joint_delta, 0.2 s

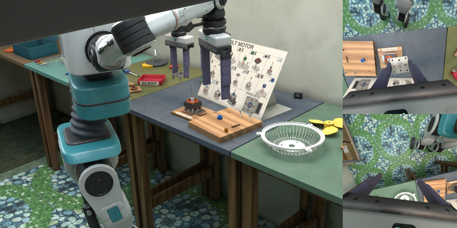R joints 0 111 18 118 -63 95 -148, 331 -386 319, 0 0 -100, 0 100 0, 128. L joints 104 48 -104 111 -83 84 -93, 422 207 179, -1 0 -100, -43 90 1, 58. Torso joints 400. Base. Camera -156 -1532 771, 27 88 -39, 95 -31 -6

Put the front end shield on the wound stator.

R501499500500501501500500 L496430510445508497493490
